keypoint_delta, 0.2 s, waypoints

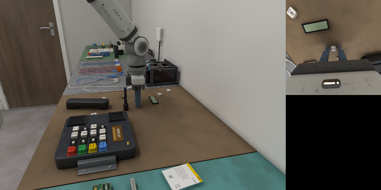R -22 320 666, 0 100 0, 10 0 -100, 28. Base. Camera 339, 0 40 92, 100 0 0

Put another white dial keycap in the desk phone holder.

R500499500501501486498501513 B500500500
